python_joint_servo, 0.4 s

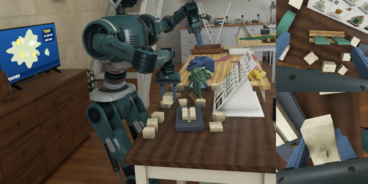R joints 78 24 -98 126 -107 86 2, 284 -42 91, 0 0 -100, -98 -20 0, 44. L joints 99 98 -73 136 100 -95 65, 305 358 290, 26 -5 -96, 41 -90 15, 110. Torso joints 414. Base. Camera 914 -1365 522, -50 83 -26, 86 50 -7
right.servo_j([1.354, 0.421, -1.710, 2.196, -1.863, 1.505, 0.027])
right.gripper.move(0.044)
left.servo_j([1.720, 1.716, -1.277, 2.381, 1.749, -1.654, 1.128])
left.gripper.move(0.110)
torso.move(0.414)
base.move(0.000, 0.000, 0.000)

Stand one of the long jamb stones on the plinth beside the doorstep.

right.servo_j([1.411, 0.620, -1.678, 2.078, -1.783, 1.460, -0.390])
right.gripper.move(0.035)
